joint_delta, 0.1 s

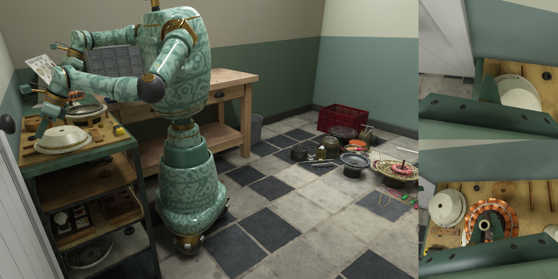R joints 94 32 -86 119 86 -98 -80, 512 -67 1016, 54 16 -83, 29 -96 1, 14. L joints 61 43 -54 97 67 -87 -113, 621 254 920, 57 -3 -82, -5 -100 0, 0. Torso joints 310. Base. Camera 502 1223 1237, -43 -80 -42, -87 49 -5

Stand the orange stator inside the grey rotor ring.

R492494474562482473579486 L500501500502500500501500 B500500500
